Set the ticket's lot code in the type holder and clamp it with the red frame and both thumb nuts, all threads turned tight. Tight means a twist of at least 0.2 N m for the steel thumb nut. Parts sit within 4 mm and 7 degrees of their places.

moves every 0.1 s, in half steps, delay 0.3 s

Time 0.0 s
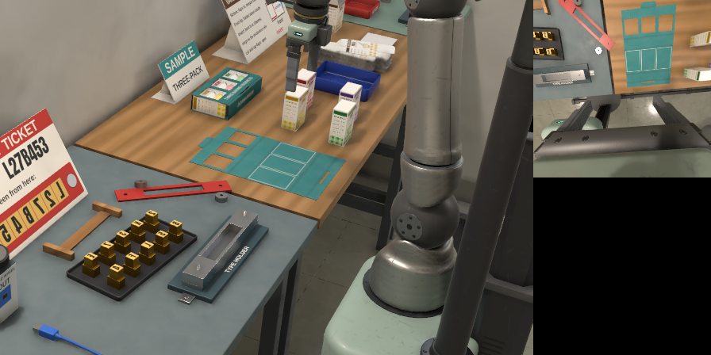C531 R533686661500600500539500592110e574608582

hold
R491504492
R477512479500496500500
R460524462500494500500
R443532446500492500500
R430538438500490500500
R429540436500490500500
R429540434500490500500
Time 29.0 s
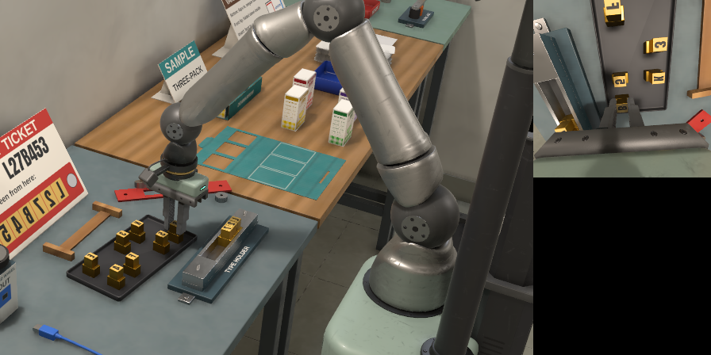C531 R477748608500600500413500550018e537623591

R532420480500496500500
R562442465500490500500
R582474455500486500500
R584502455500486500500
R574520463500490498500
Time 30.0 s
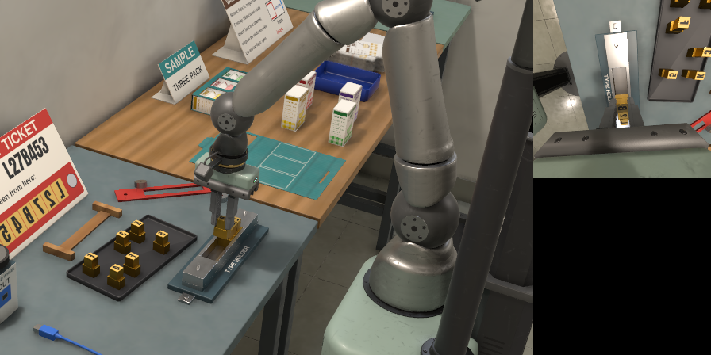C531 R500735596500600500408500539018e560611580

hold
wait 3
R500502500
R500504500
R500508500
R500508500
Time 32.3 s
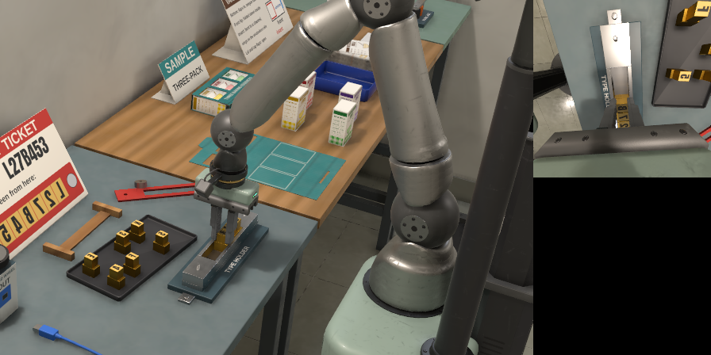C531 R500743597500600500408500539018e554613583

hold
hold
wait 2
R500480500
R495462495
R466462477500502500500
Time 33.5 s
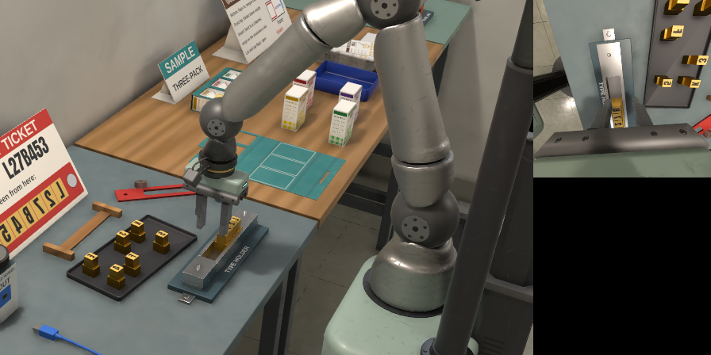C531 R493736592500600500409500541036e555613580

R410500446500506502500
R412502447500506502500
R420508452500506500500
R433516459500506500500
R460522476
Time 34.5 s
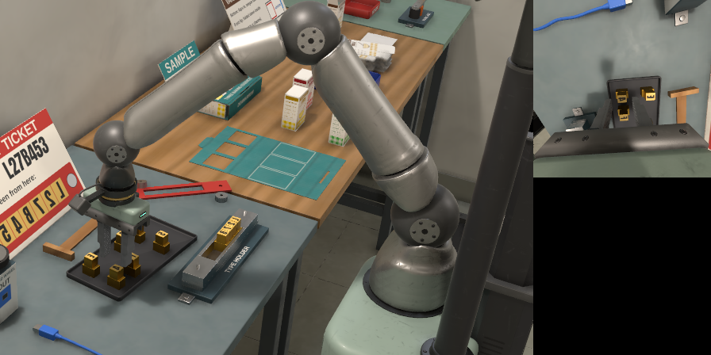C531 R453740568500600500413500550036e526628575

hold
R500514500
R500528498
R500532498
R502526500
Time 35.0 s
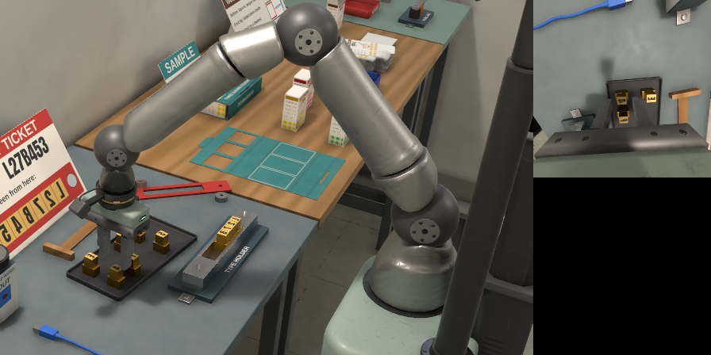C531 R453741568500600500413500550036e525628575

R500516502
R500504500
hold
R500500500500500500464
hold
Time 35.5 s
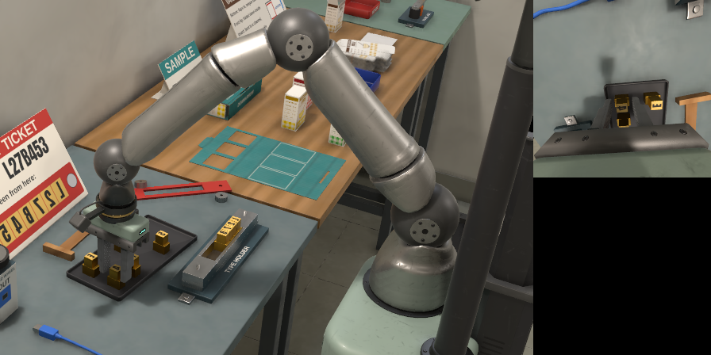C531 R453748568500600500413500550036e522631576

R500500500
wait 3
R500478500
R502454500
R517428509
R535420519500498500500
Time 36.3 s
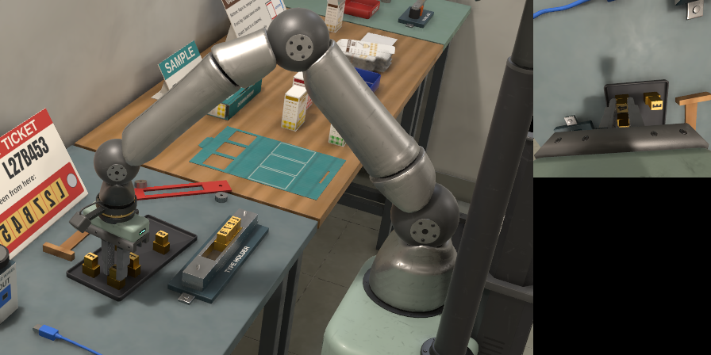C531 R453748568500600500413500550018e522631576

R563440532500494500500
R586472543500492500500
R595492549500492500500
R597498549500492498500
R599500549500492498500
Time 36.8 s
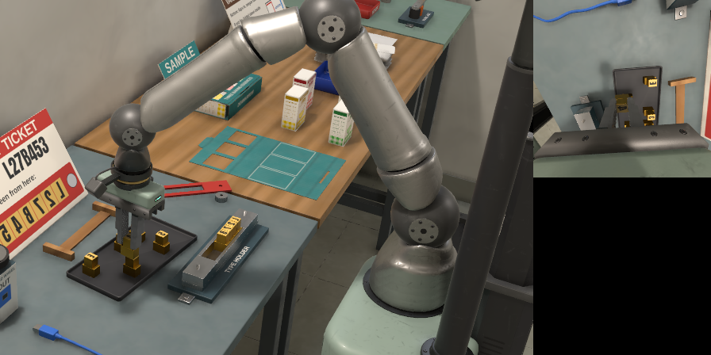C531 R461732572500600500412499548018e536621577

R597500549500492500500
R587510545500494500500
R570522538500496498500
R542528524500496498500
R516526511
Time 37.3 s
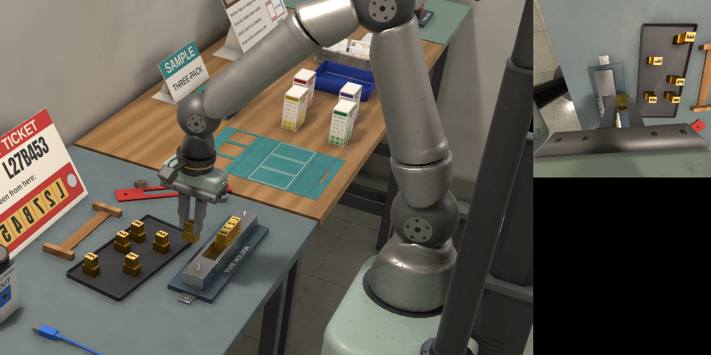C531 R485731585499600500409499542018e556612578

R503518505
R500508502
hold
hold
hold
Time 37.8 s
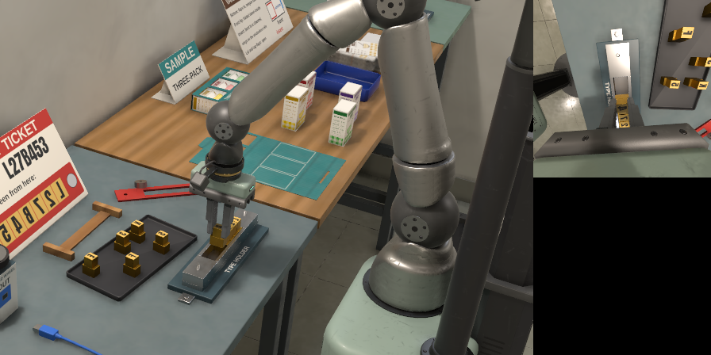C531 R498737592500600500408500539018e558612580

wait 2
R500500500
R502504500
R502508500
R500510500
R500510500
R500508500
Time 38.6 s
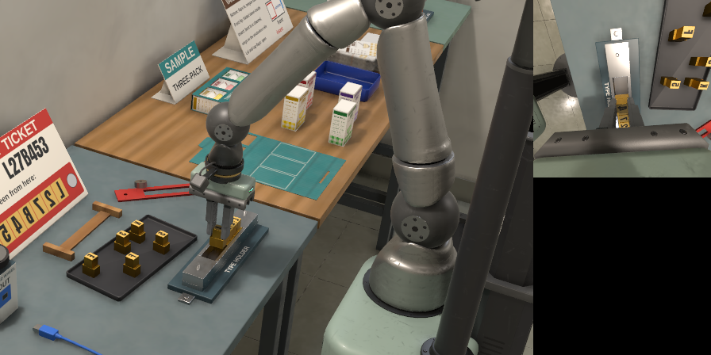C531 R498738592500600500408500539018e557612580

R500508500
R502508502
R502508502
R502508502
R502508502
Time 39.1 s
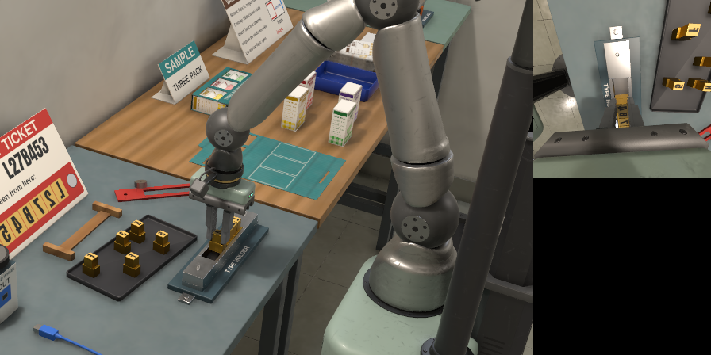C531 R498740592500600500408500539018e555613581

R502508502
R500506502
R500502502
hold
hold
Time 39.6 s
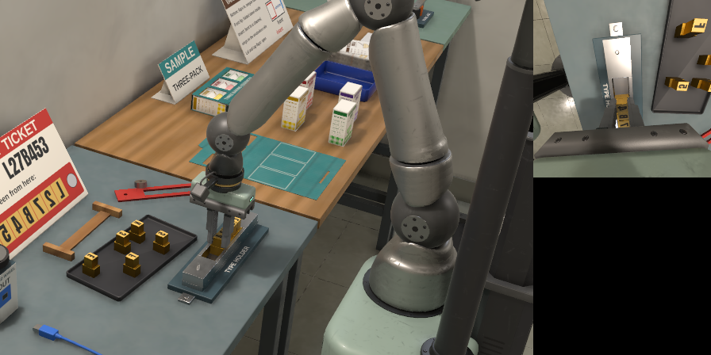C531 R498743592500600500408500539018e554613582

R500500500500500500518
hold
hold
hold
hold
hold
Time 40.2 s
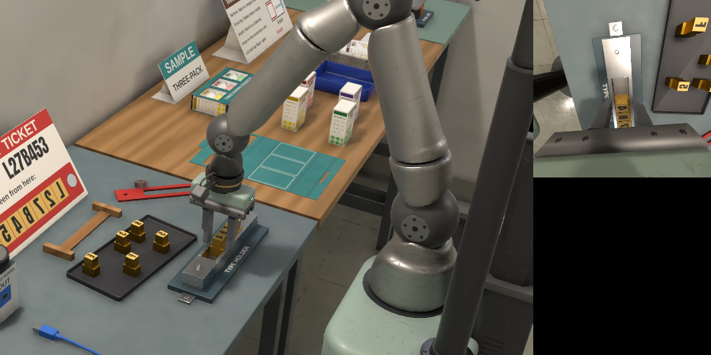C531 R498743593500600500408500539036e553613582

R500482500
R495464503
R466462508500504500500
R432472514500510500500
R412486516500512500500
R407498517500512500500e437530512
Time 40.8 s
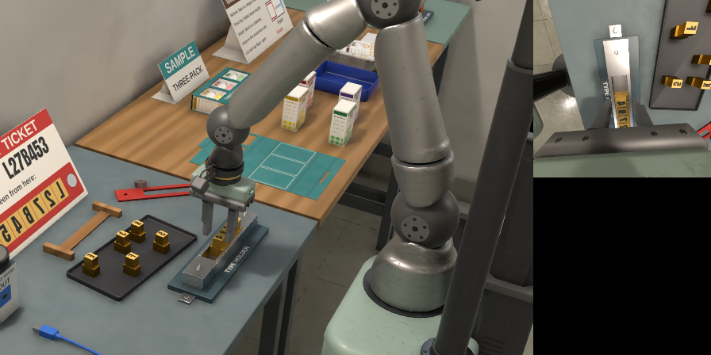C531 R497738593500600500408500539036e556612581

R413510518500512500500
R430518513500510500500
R462522509
R485522503
R498514500
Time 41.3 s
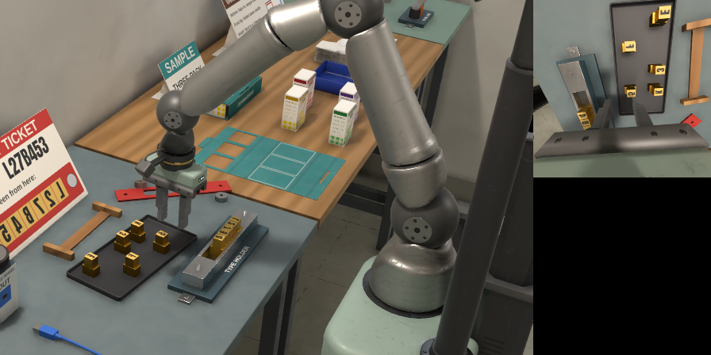C531 R474737597500600500413500549036e543618584

R500508500
hold
hold
hold
R500514500
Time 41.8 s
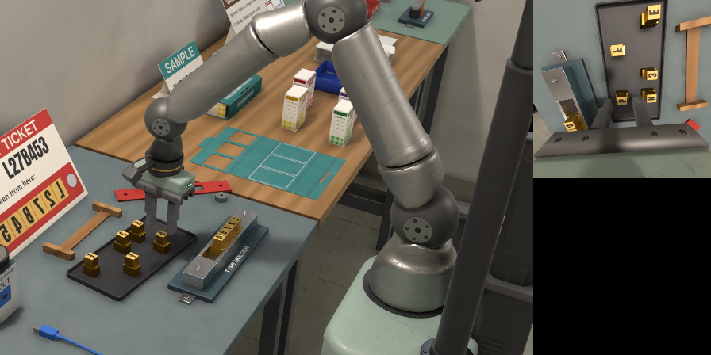C531 R471741598500600500413500550036e537622586

R500528500
R500532500
R500526500
R500516500
hold
hold
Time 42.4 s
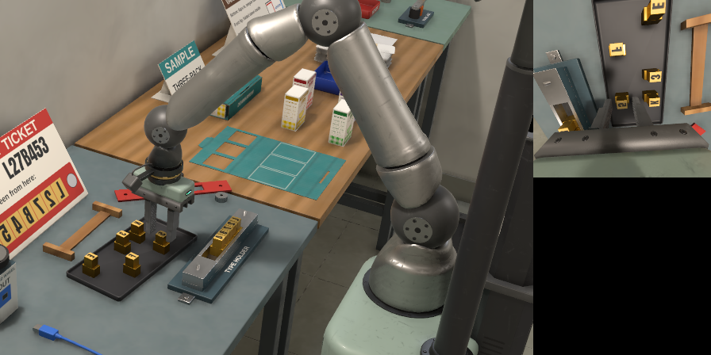C531 R471746598500600500413500550036e534624587

R500500500500502500464
hold
hold
hold
hold
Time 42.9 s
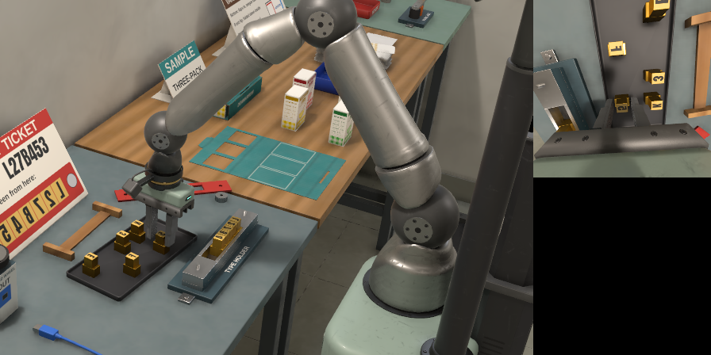C531 R471748598500600500414500550018e533625587

hold
R500484500
R500464500
R507438497500498500500
R518424491500496500500
R543436480500494500500
R565460470500490500500
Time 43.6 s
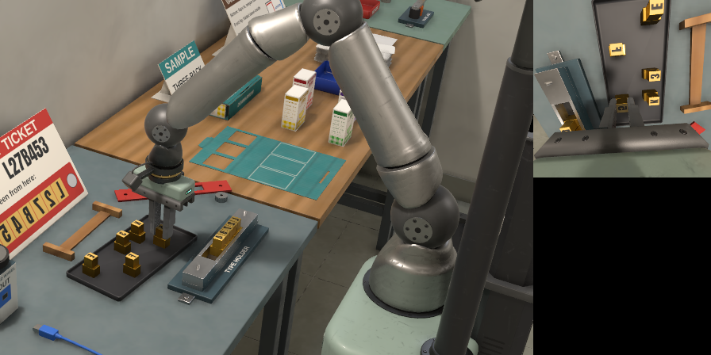C531 R471743598500600500414500550018e535623586

R580482464500488500500
R582496463500488500500
R569514470500490500500
R552528481500492498500
R530528493
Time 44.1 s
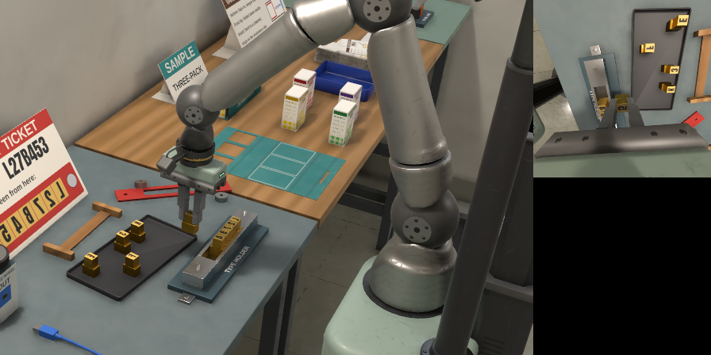C531 R487731591499600500410499543018e553614580

R511520498
R502512502
R500506502
hold
R500502500
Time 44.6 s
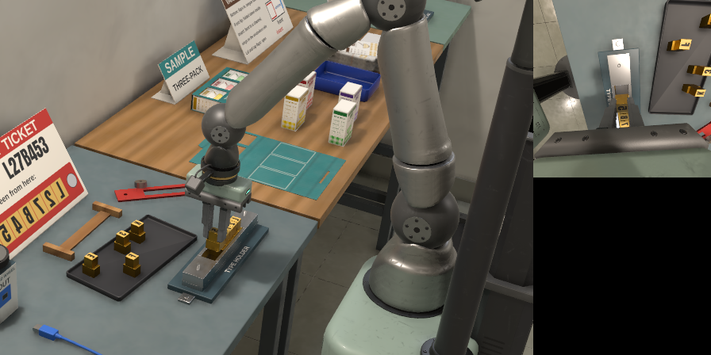C531 R496737588500600500408500539018e557612578

hold
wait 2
R500500500
R500504500
R500508500
R500508500
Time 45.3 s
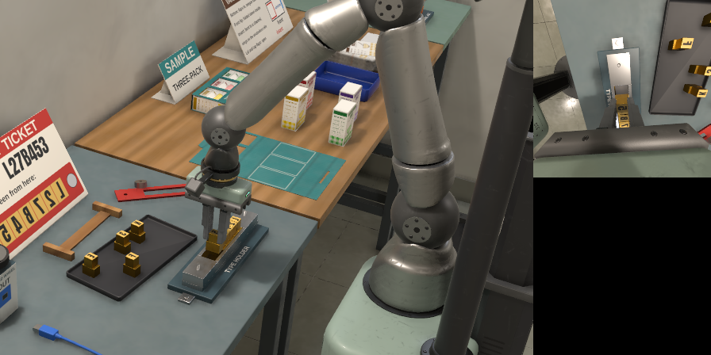C531 R496738588500600501408500539018e557612578

R500508500
R500508500
R500508500
R502508502
R502510502
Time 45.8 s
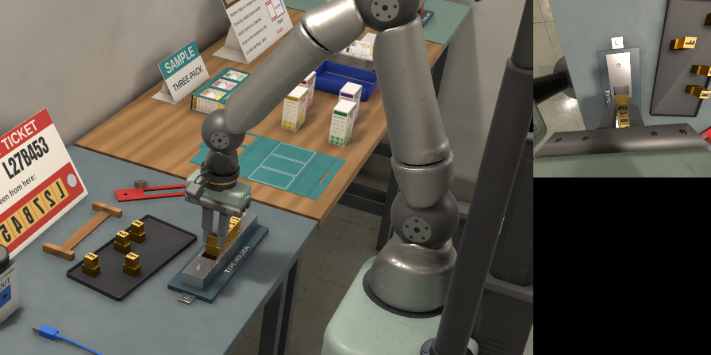C531 R496740588500600500408500539018e555613579

R502510502
R502508502
R502506502
R500506502
hold
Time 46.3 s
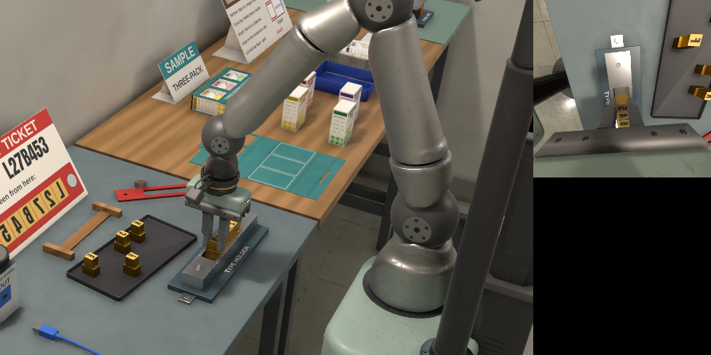C531 R497742588500600500408500539018e553613580

hold
R502500500500500500518
hold
R500500500
hold
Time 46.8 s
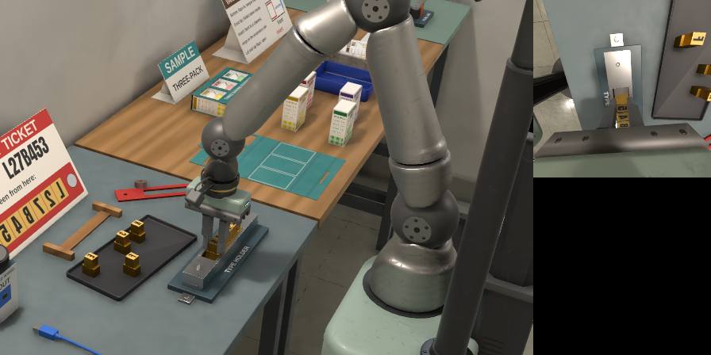C531 R497743589500600500408500539018e552614580

hold
hold
R500480500
R492460500
R458462506500504500500
R418476515500508500500
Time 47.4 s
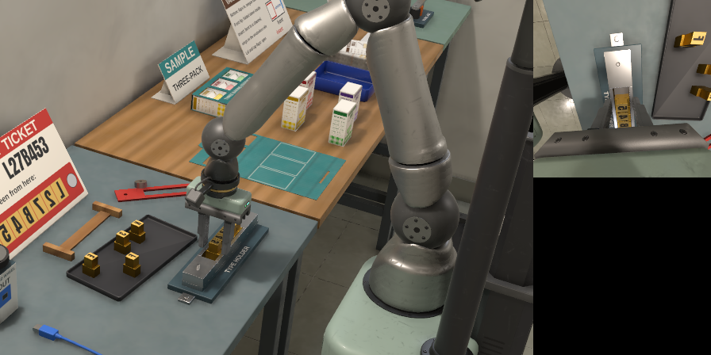C531 R497743589500600500408500539036e552614580

R399488517500508500500
R395496517500508500500
R393500516500508500500
R395502517500508502500
R403508516500508502500
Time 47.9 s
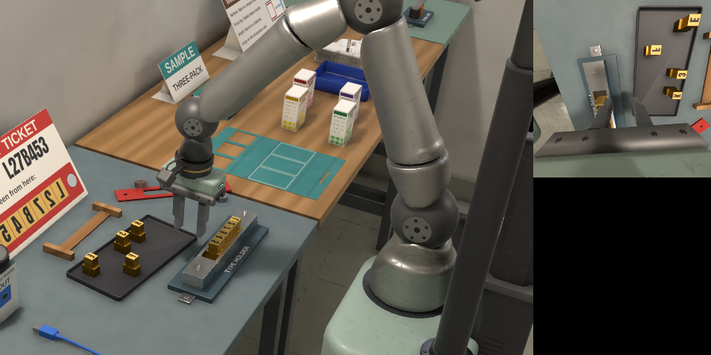C531 R482736591500600500410500543036e548616582

R418516515500508500500
R449522509
R483524503
R498516502
R500510500
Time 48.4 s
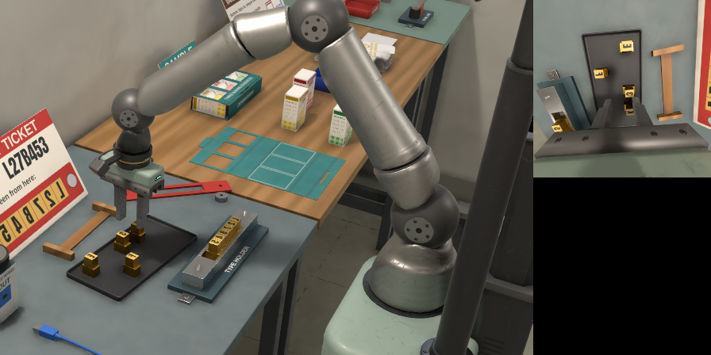C531 R455737595501600500413501550036e529628586

hold
hold
hold
R500514500
R500528498
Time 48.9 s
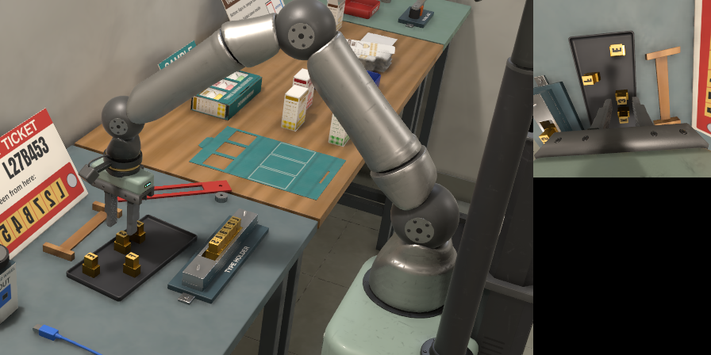C531 R452741596500600500413500550036e526631587

R500532498
R500526500
R500516500
hold
hold
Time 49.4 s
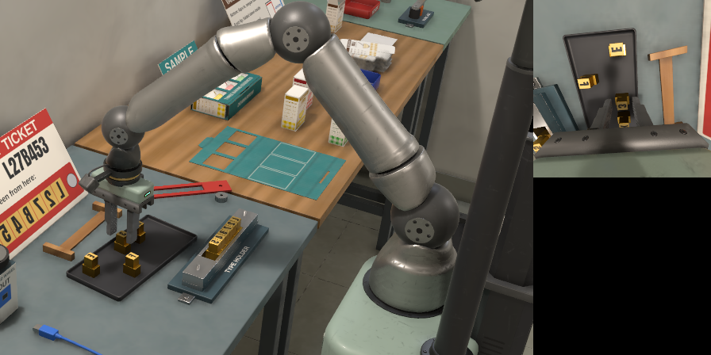C531 R452747595500600500413500550036e524632587

R500500502500500500464
hold
R500500500
hold
hold
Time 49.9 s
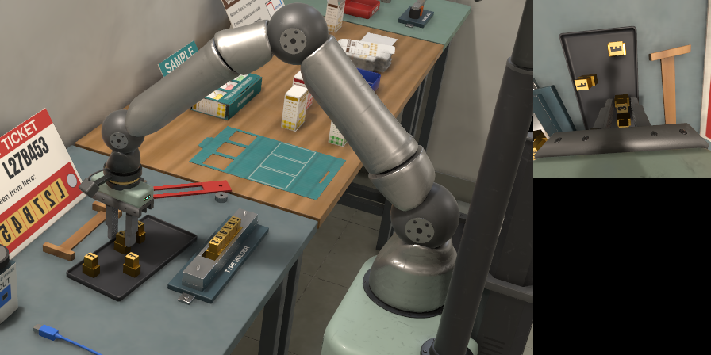C531 R453748595500600500413500550019e523633587

hold
R500480500
R502458498
R513434496
R526422493500498500500e549456479
R554438484500496500500
R580466475500492500500
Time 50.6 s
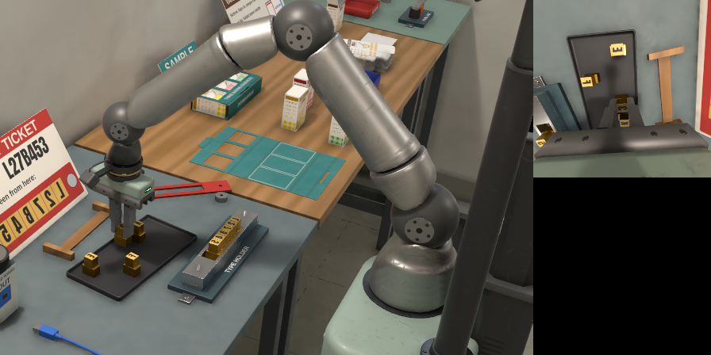C531 R453742595500600500413500550018e525631587

R595488471500492500500
R597496470500492500500
R595500469500492498500
R593502471500492498500
R584512477500492500500
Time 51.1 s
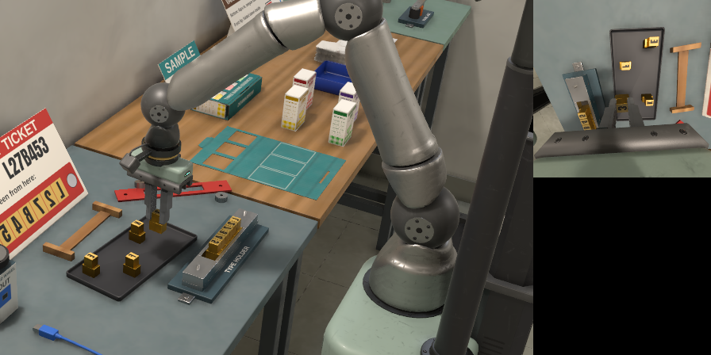C531 R472731589499600500411499545018e542618581

R568524484498494500500
R538528495
R512522500
R502514502
R502508502
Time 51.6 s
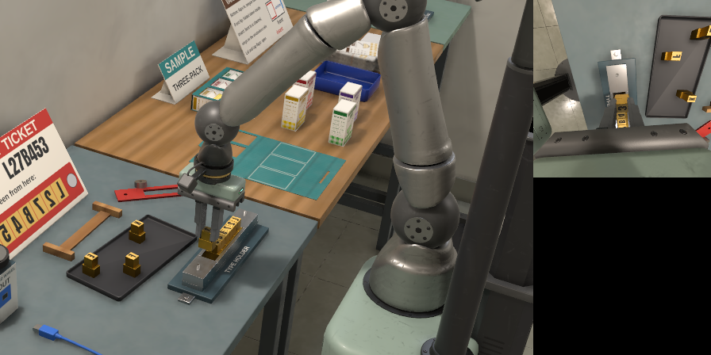C531 R493734584499600500408499539018e557611577

hold
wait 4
R500502500
R500506500
R500510500
R500510500
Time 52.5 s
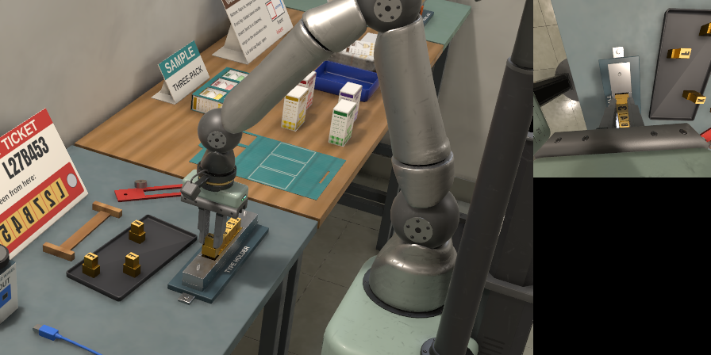C531 R495737584500600500408500539018e556612577

R500510500
R500510500
R500510500
R500510500
R500510500
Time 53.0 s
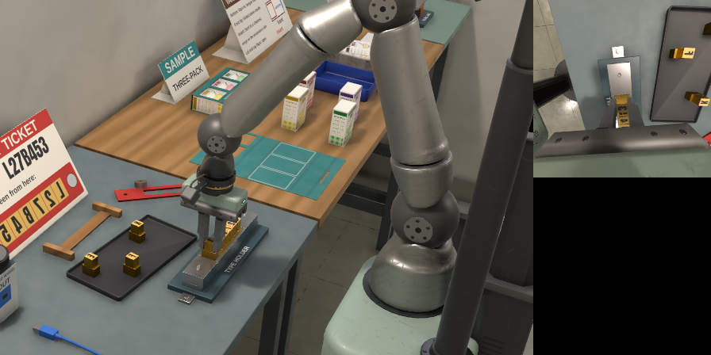C531 R495740584500600500408500539018e554613578

R500510500
R500508500
hold
hold
R500500500500498500518
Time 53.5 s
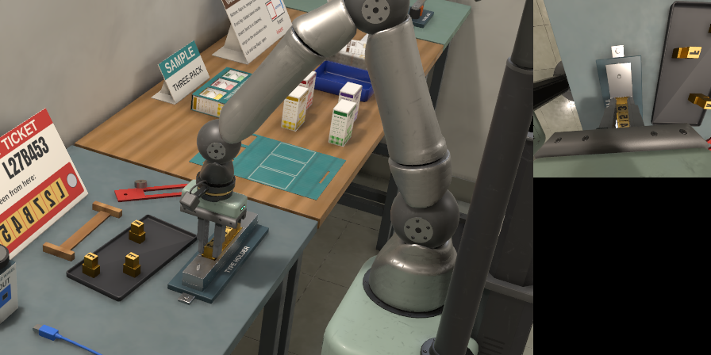C531 R495743584500600500408500539018e551614579

hold
hold
hold
hold
hold
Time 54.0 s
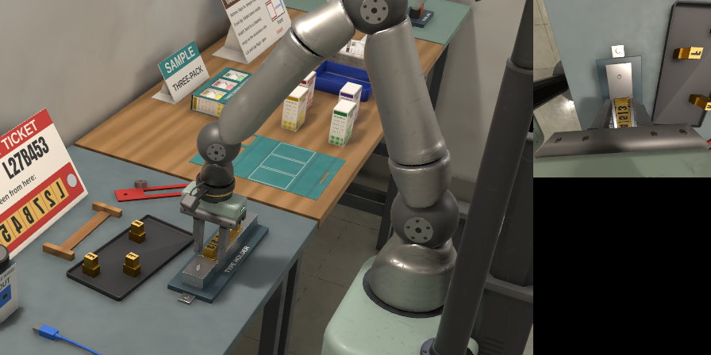C531 R495743584500600500408500539036e551614579

R500480500
R499460506500502500520
R489458537502514500500
R479468569500524500500
R471482590500530500500
R471494598500532500500
R468502602500534500500
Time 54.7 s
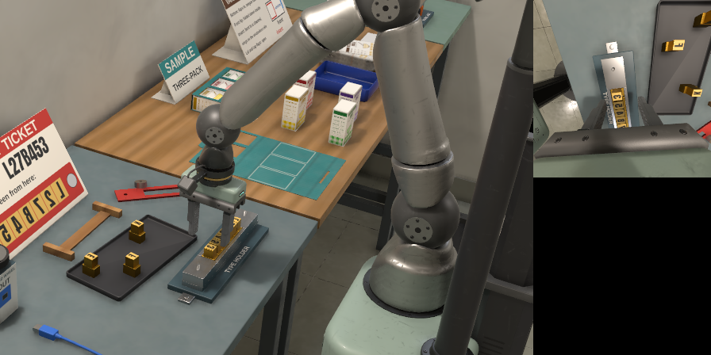C531 R493736589500600500411500545056e555612578

R468500602500534500500
R469500600500534500500
R469500600500534500500
R469500600502534500500
R468500602502534500500
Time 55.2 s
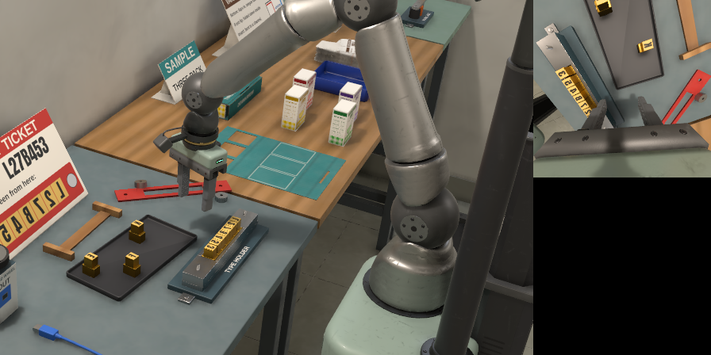C531 R484735617500600500429500570056e548617588

R470502602500534500500
R471506598500532500500
R474522583502526500500
R480538561502520500500
R489538535502512500500
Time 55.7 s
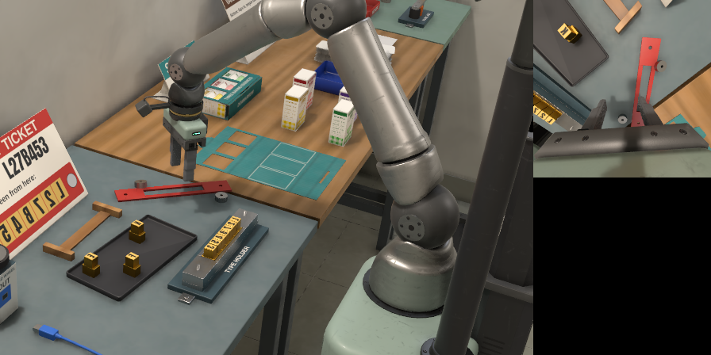C531 R477735642500600499453501588056e539626600

R496528511
R498516500500500502500
R500510498
hold
hold
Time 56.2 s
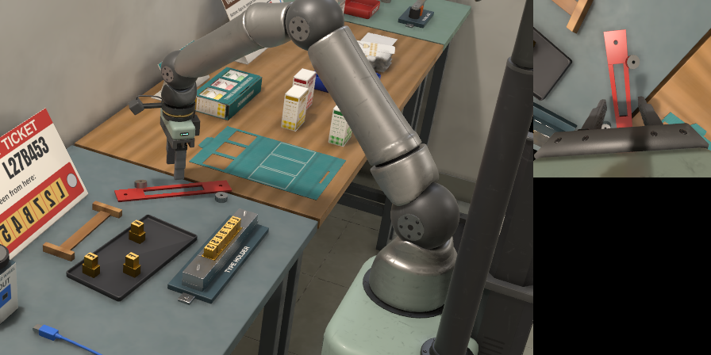C531 R472742656500600500467500594056e531635608

hold
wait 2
R500518500
R500534498
R500542498
R500540498
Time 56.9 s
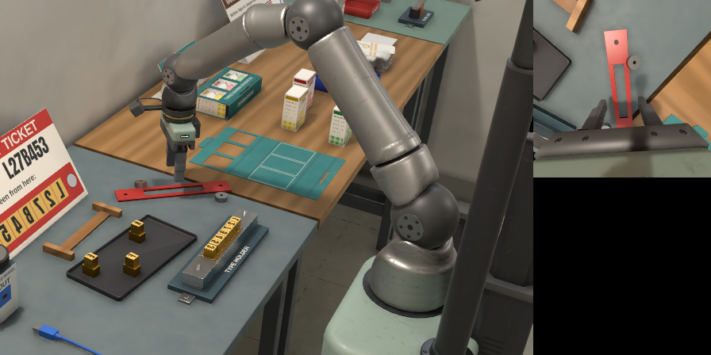C531 R472744656500600500467500594056e531635608

R500532500
R500524500
hold
hold
R500500500500500500460
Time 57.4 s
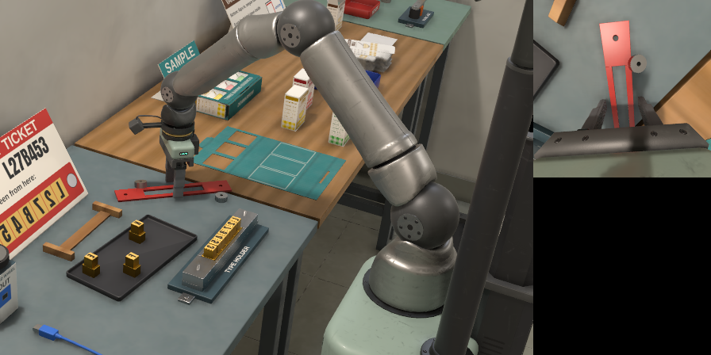C531 R472753655500600500467500594056e528639611

R500500500500500500460
R500500500500500500460
R500500500500500500490
R498500500500500500490
R498500500500500500490
